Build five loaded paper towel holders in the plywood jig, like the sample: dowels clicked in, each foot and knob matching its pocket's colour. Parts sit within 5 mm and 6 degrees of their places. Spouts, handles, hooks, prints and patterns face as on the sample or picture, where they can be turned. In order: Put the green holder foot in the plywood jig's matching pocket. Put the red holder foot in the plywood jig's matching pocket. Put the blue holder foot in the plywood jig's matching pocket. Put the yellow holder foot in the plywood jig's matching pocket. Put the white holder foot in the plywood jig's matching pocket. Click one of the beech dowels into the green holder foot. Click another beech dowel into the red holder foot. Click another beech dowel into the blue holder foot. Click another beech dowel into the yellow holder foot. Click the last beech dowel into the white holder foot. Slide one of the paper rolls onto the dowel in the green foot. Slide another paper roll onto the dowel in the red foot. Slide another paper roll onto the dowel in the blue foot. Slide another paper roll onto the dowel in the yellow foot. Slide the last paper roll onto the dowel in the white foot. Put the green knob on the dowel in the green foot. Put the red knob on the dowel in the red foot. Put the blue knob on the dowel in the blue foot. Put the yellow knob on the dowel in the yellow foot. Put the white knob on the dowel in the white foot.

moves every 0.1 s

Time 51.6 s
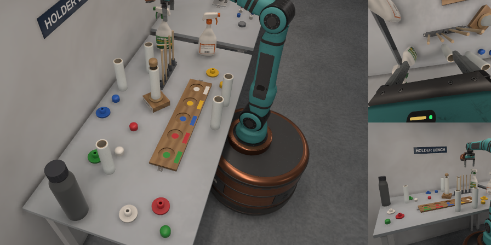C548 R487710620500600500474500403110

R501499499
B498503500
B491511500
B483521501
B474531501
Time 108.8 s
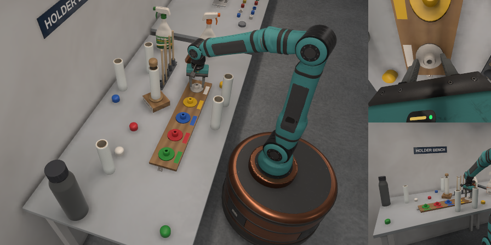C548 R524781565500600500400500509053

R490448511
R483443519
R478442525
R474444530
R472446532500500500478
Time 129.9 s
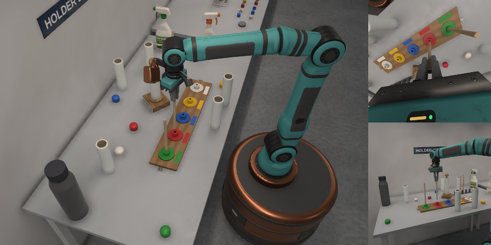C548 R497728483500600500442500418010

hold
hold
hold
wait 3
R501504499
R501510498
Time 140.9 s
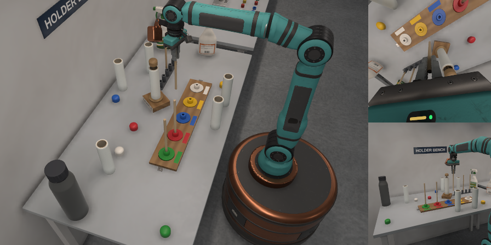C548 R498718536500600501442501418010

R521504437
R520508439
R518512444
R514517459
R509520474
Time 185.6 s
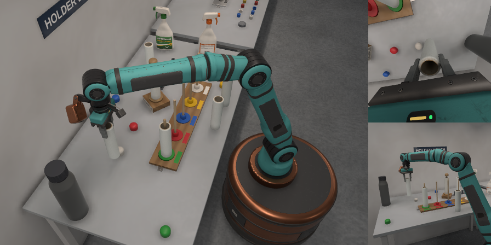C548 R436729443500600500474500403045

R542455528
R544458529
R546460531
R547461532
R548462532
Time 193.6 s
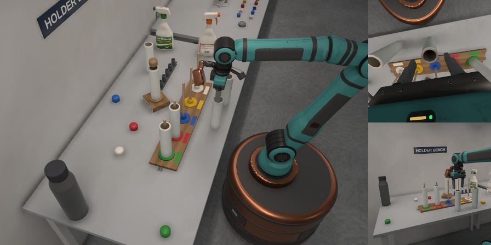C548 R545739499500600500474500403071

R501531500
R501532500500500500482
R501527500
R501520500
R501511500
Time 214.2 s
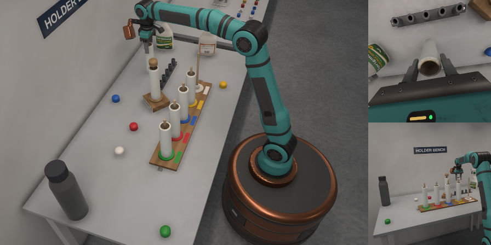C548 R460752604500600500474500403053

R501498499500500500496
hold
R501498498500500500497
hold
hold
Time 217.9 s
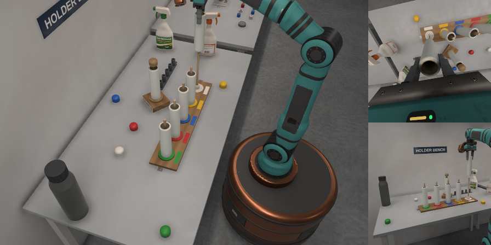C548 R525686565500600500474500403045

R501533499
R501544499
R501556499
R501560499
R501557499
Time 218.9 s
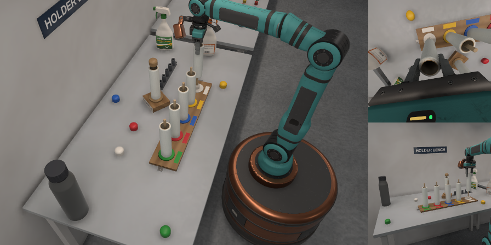C548 R525728565500600499474500403045

R501540499
R501533499
R501526499
R501521499
R501516499
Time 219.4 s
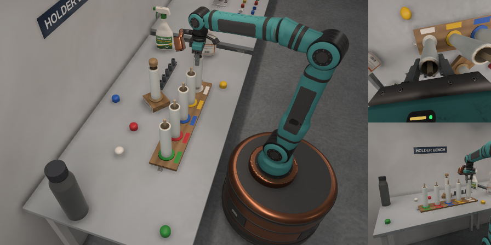C548 R525743565500600500474500403045

R501512499
R500507499
hold
hold
hold
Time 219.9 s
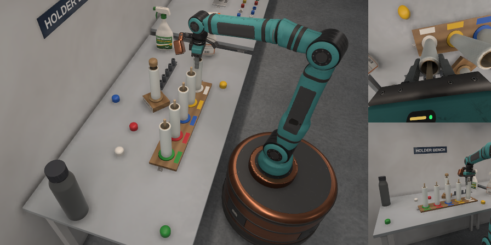C548 R524747565500600500474500403045

R501499500501500500526
hold
hold
R501498499
hold
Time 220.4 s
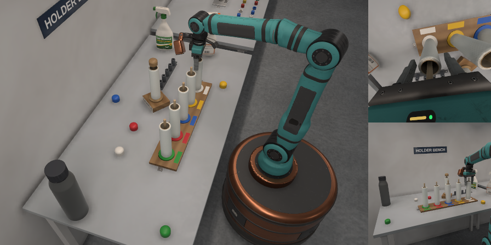C548 R525747565500600500474500403071

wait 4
R501500500
hold
hold
hold
R501488500
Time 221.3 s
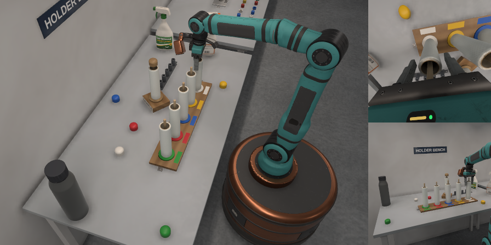C548 R525747565500600500474500403071

R501475499
R501457498
R500445495
R498439487
R496440476
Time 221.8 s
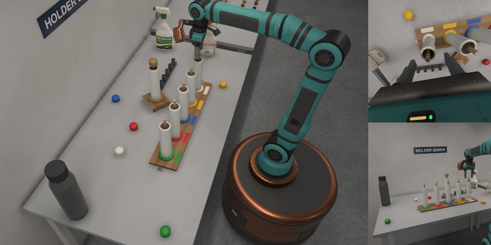C548 R524726563500600501474501403071

R494450460
R492462447499500500492
R491478438
R490490434
R489501433
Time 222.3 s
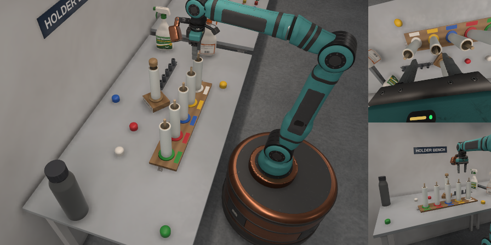C548 R520714539500600500474500403063

R489507432
R489512432
R489515433
R489516433
R490516433
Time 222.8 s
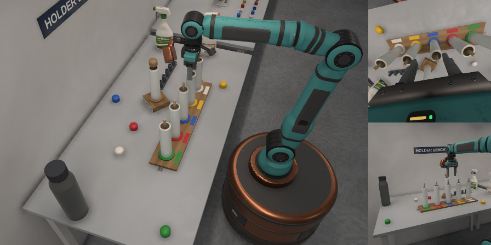C548 R515719510501600501474501403063

R490517433
R490516433
R489517433
R489516433
R489517433
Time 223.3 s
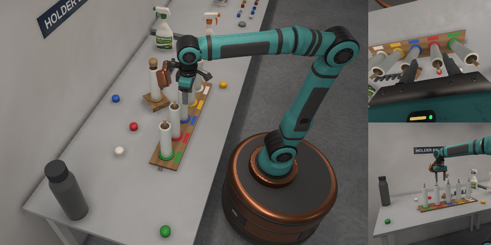C548 R509727481500600501474501403063

R490517433
R490517433
R489516433
R489516433
R489516433
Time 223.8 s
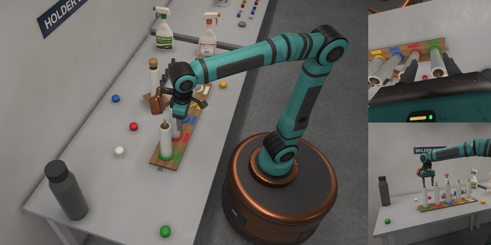C548 R504734451500600501474501403063

R490517433
R490517434
R489516434
R489516434
R489516434
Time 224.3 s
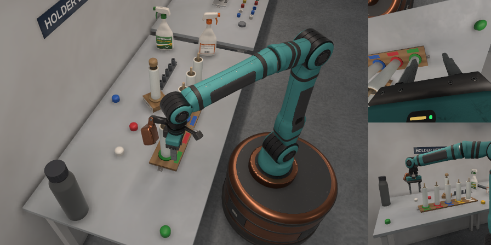C548 R499741422500600501474501403063

R490516434
R490517434
R490518434
R490521435
R490524437
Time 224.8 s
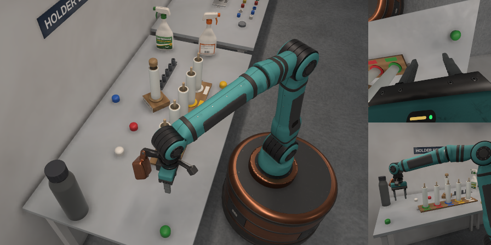C548 R494749393500600500474501403063

R490528439
R491532442
R492539449
R493544457
R496544472
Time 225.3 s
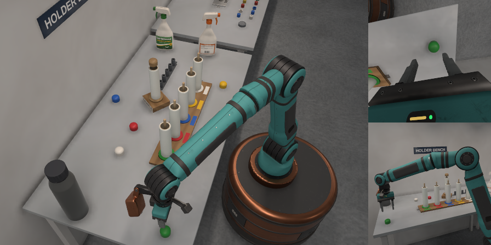C548 R490766370500600500474500403063

R499538485
R501526495
R501513499
hold
hold
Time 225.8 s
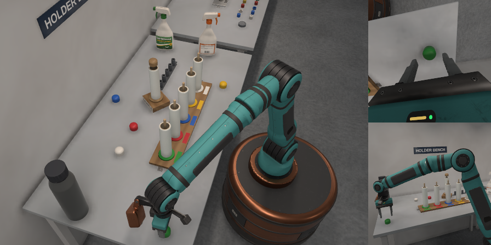C548 R489775367500600500474500403063

R501499501
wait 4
R501498501
hold
hold
R501508501
R501518501
R501527501
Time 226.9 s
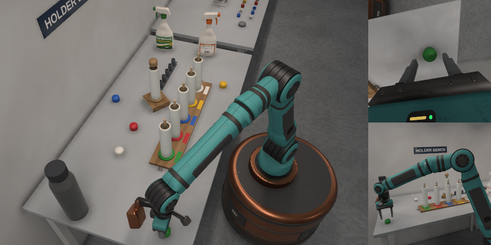C548 R489779367500600500474500403063

R501528501
R501524501
R501517501
hold
R501502501
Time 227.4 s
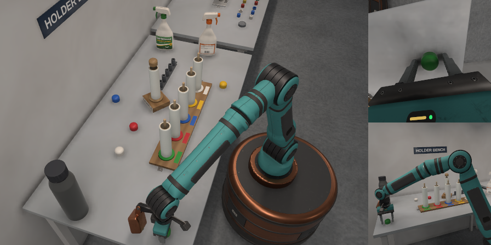C548 R489788368500600500474500403063

hold
R501499501500500500467
hold
hold
R501498500
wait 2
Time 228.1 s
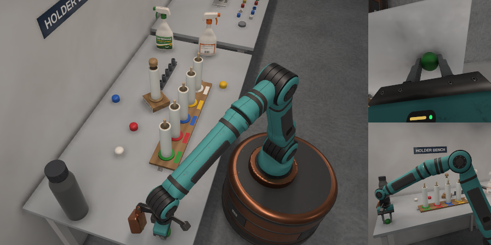C548 R489788368500600500474500403039

R501489503
R501479508
R500465520
R500458531
R499453541
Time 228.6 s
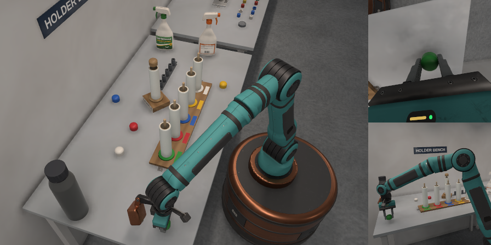C548 R489779373500600500474500403039

R499453546
R499454548
R499455549
R500455549
R500455550
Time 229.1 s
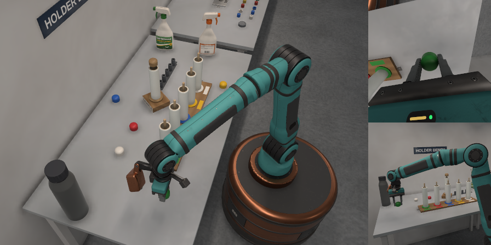C548 R489759394500600499474499403039

R499455550
R499455550
R499456551
R500456551
R500456551
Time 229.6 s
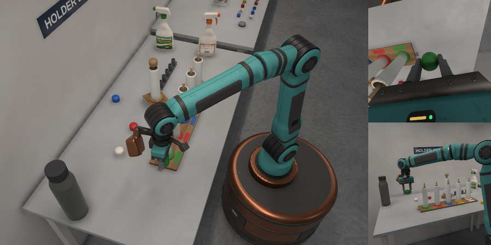C548 R488740416500600499474499403039

R499456550
R499456551
R499457551
R499458552
R499459551
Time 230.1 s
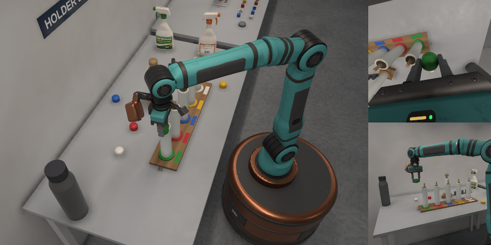C548 R487721438500600499474499403039

R499464548
R500471543
R501484532
R501497520
R501505510
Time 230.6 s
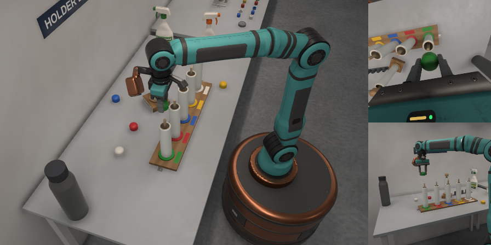C548 R487711455500600500474500403039

R501506504
R501503501
hold
hold
hold
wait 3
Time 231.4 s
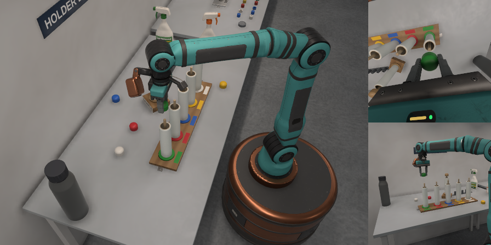C548 R487713456500600500474500403039

R503507500
R505515500
R505523500
R503526500
R502525500
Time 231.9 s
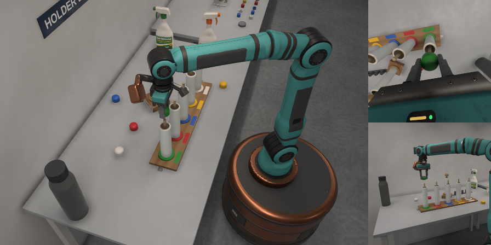C548 R488721456501600500474500403039

R501522500
R502516501
R501511501
R502509501
R501510500
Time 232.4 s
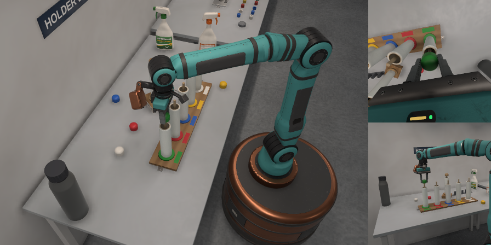C548 R488728456501600500474500403039

R501512500
R501514501
R501518501
R501521501
R501521500
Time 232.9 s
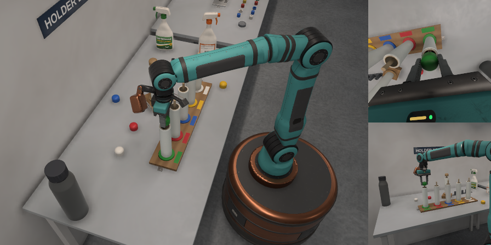C548 R488733456500600500474500403040

R501518500
R501515500
hold
hold
hold
R501504500
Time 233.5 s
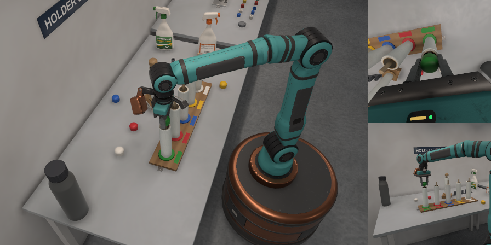C548 R488735456500600500474500404039

R501499500
R501498500
R502499500500500500523
hold
hold
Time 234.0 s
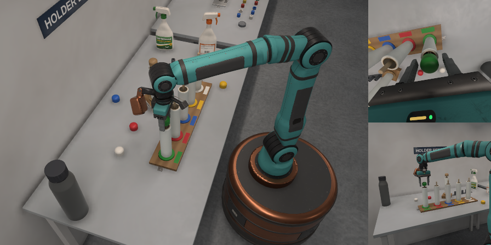C548 R488735455500600500474500404062

R501498501
hold
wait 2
R501489501
R501479501
R500469501
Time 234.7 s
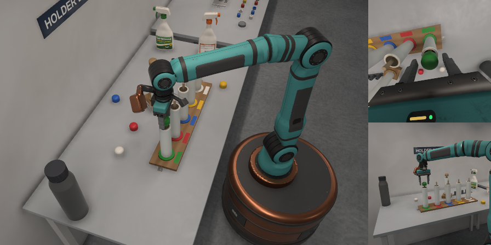C548 R488731456500600500474500404062

R498467501
R489478504
R479494508
R467514513
R461527518
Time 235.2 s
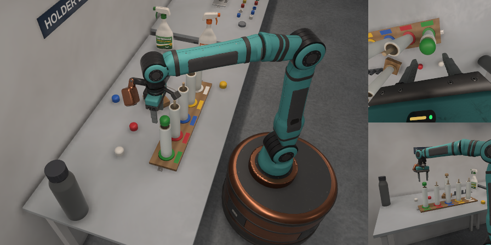C548 R479727459500600500474500404062

R460536524
R462539530
R466540535
R468540538
R470540540
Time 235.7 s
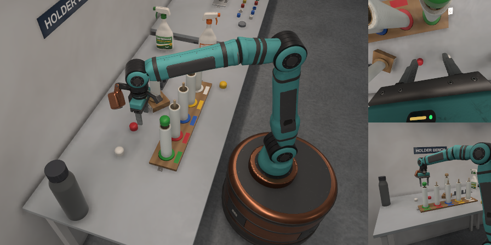C548 R463745472501600500474500404062

R472541541
R474541542
R475541541
R476542540
R478542536
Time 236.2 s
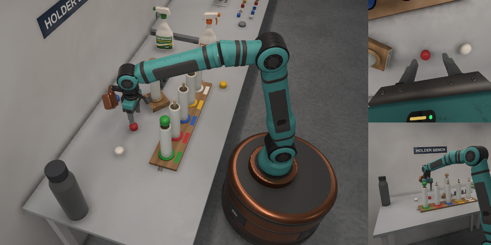C548 R451764490501600500474500403062

R484538527
R490531517
R496520508
R499511504
hold
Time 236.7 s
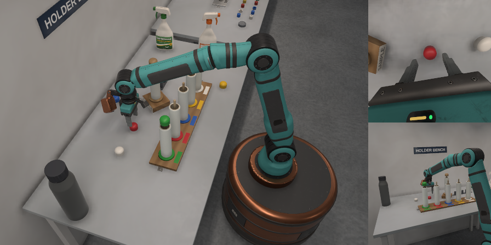C548 R447775496500600500474500404062

hold
R501499500
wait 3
R501508500
R501518500
R501527500
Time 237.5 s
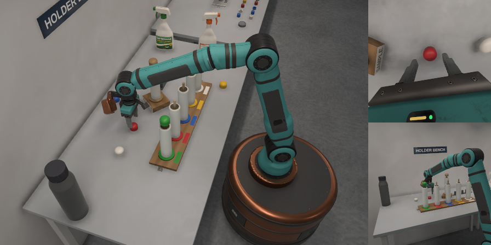C548 R447778496500600500474500403062

R501528500
R501524500
R501516500
R501508501
hold
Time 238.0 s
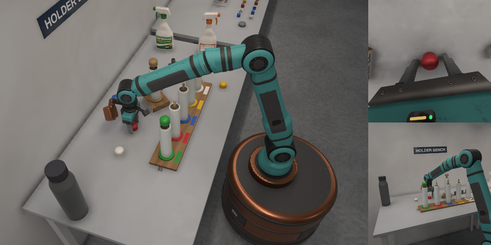C548 R447788496500600500474500403062

hold
R501499500500500500467
hold
hold
hold
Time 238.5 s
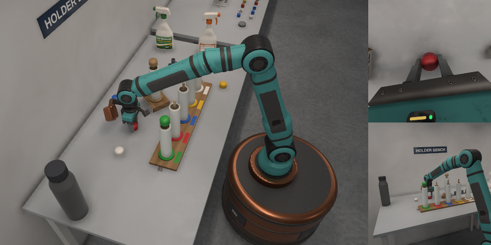C548 R447788496501600500474500403039

hold
hold
R503489500500499501500
R506478499
R513463497500498500500
R521453495500497500500
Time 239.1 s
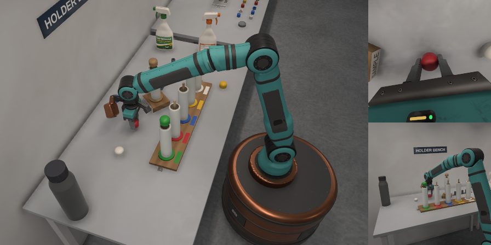C548 R450780496500600500475500403039

R528446493500497500500
R532443493500497500500
R534443492500497500500
R534444492500496499500
R535445491500496499500
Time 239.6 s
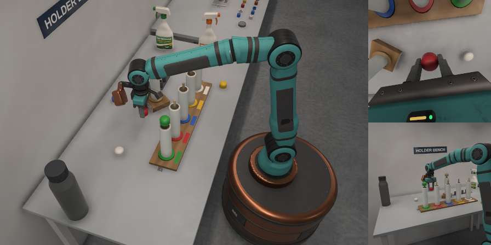C548 R463756492500600500481500402039

R535445491500496500500
R536445491500497500500
R536445491500497500500
R536445491500497499500
R536446491500497500500
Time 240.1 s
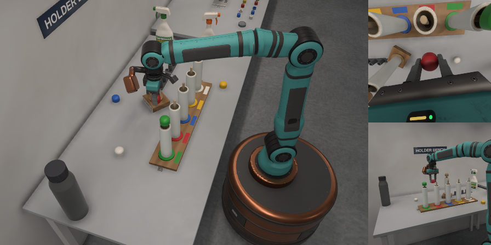C548 R479732488500600501486501401039

R537445491499497500500
R538447491499496500500
R535453492
R530462493500497499500
R522478495
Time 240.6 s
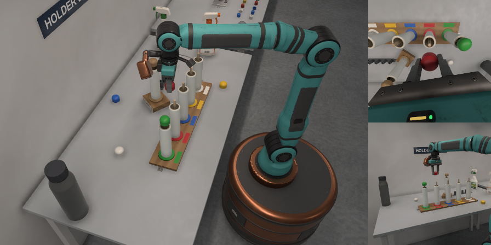C548 R494712484500600500490500400039

R515493496
R508502498
R504505499
hold
hold
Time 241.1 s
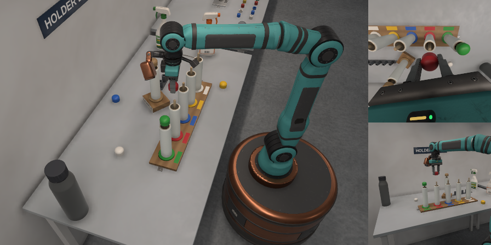C548 R496713483501600500491500400039

hold
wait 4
R503507500
R504515499
R505523499
R503527499
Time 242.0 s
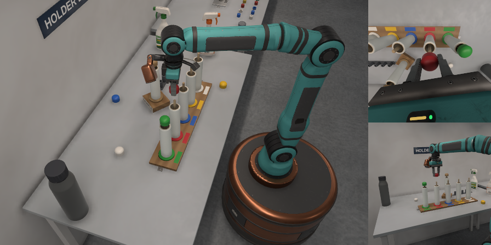C548 R497717483501600500491500400039

R502525500
R501522500
R501516501
R501512501
R501510500
